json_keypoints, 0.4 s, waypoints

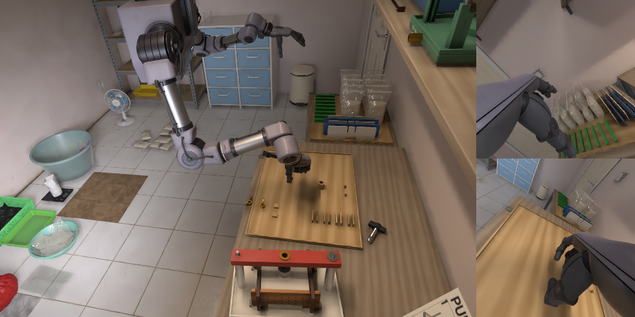R 452 -253 84, -1 -1 -100, 47 88 -1, 22, tips 16 21 109, 23 72 110, 5 44 74, -11 40 66, -27 37 60. L 499 380 347, 43 0 -90, -90 0 -43, 96, tips 15 12 123, 26 -105 124, 5 -106 125, -16 -106 122, -40 -102 103. Base. Camera 347 -1158 872, -8 79 -61, 100 4 -8
{"right": {"points": [453.2, -252.3, 203.8, 442.7, -271.7, 84.0, 462.1, -235.0, 83.6], "thumb": [15.7, 21.2, 108.6], "index": [23.1, 71.6, 110.1], "middle": [5.0, 44.0, 73.8], "ring": [-11.3, 40.2, 65.6], "little": [-27.0, 37.5, 59.5]}, "left": {"points": [447.7, 379.6, 455.8, 446.3, 380.2, 322.5, 551.3, 379.9, 371.9], "thumb": [15.0, 12.0, 123.1], "index": [25.9, -105.4, 124.4], "middle": [5.0, -106.2, 125.3], "ring": [-16.1, -106.3, 121.7], "little": [-39.7, -102.0, 103.2]}, "base": [0.0, 0.0, 0.000]}

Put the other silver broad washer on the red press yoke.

{"right": {"points": [439.7, -156.8, 180.3, 436.0, -177.8, 60.5, 443.1, -137.5, 60.2], "thumb": [15.9, 21.4, 108.5], "index": [23.1, 71.8, 110.1], "middle": [5.0, 43.8, 73.4], "ring": [-11.4, 40.2, 65.7], "little": [-27.0, 37.5, 59.6]}, "left": {"points": [447.8, 379.9, 455.8, 446.4, 380.2, 322.5, 551.4, 379.9, 371.9], "thumb": [15.0, 11.9, 123.1]}, "base": [-1.3, 0.6, 0.000]}
